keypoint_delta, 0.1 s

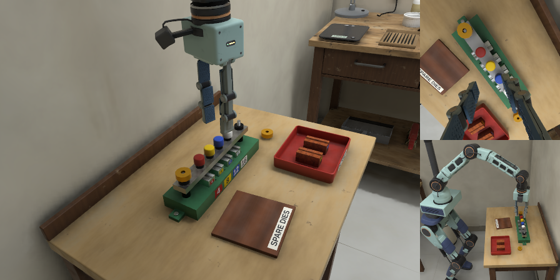R -8 314 545, 0 100 0, -60 0 80, 44. Base. Camera 465, -4 56 83, 100 7 0

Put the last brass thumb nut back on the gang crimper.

R534504541519500523482500478 B500500500
